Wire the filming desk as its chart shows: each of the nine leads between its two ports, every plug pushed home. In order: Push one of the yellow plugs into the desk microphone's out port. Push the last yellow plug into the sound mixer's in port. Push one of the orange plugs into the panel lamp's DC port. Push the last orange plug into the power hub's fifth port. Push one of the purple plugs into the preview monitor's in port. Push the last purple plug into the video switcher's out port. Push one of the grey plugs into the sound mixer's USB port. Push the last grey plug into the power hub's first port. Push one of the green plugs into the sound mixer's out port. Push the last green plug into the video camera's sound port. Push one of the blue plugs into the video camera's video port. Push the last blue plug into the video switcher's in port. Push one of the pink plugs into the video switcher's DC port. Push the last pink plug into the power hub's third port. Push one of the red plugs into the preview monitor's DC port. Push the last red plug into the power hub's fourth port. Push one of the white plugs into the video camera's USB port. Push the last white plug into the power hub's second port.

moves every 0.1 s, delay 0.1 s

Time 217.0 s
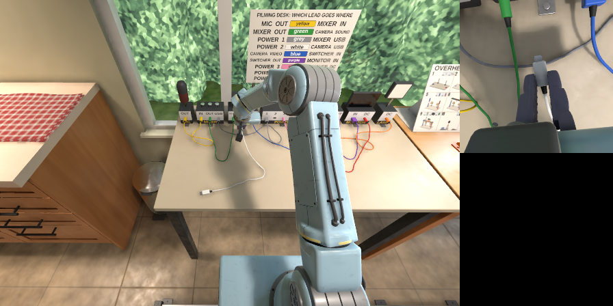C549 R510651424497592540600501507013e539554342 E500549

R504511534504505500500
R502508522
R500504511
R499502503
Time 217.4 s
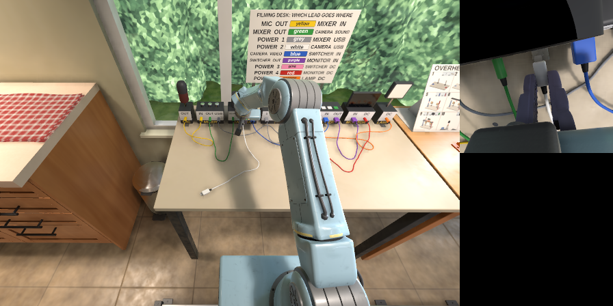C549 R512655437500590544600501500013e536565349 E500549

hold
R499500500
hold
R500500502
R501500505
